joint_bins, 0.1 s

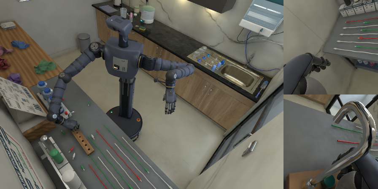R joints 64 30 -86 43 119 -77 -109, 570 -232 886, 0 0 -100, -34 94 0, 26, tips 15 18 124, 15 75 125, 7 44 74, -10 40 66, -21 39 60. L joints 106 107 -84 137 74 -84 49, 359 429 1211, 0 0 -100, -94 -34 0, 96, tips 15 12 123, 21 -106 124, 4 -106 125, -13 -107 122, -28 -104 102. Torso joints 826. Base. Camera 1097 354 2079, -67 -10 -74, -25 96 11

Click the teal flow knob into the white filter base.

128 128 128 128 128 128 128 65 128 130 128 128 127 128 128 128 128 128 128 128 128 128 128 128 128 128 128 128 128 128 255 128 128 128 128 128 128 128 128 128 128 128 128 128 128 128 128 128 128 128
